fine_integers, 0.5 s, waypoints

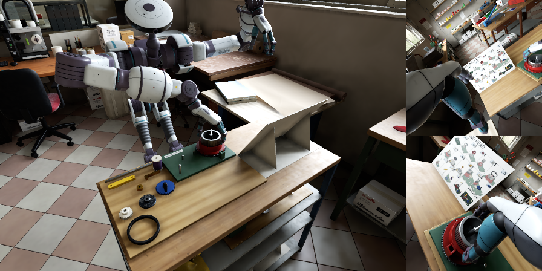R 665 70 104, 1 0 -100, 82 57 0, 101, tips 21 -4 153, 34 117 155, 9 117 155. L 477 483 423, 0 0 -100, -100 0 0, 119, tips 21 14 152, 30 -130 154, 6 -130 154. Base. Camera 1467 -424 746, -72 41 -56, 49 87 0
66477,6979,10368,14562,27750,15,10057,2126,-377,15330,3407,11736,15488,861,11703,15483,47667,48333,42334,22215,-22204,-8,11900,2150,1363,15191,2991,-12961,15359,582,-13012,15448,0,0,0

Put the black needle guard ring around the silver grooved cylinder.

66502,6985,13332,14660,27692,-71,10059,2126,-304,15343,3401,11949,15476,911,11912,15480,47683,48290,42337,22217,-22204,3,11900,2149,1363,15191,2991,-12959,15360,582,-13011,15448,6,1,1
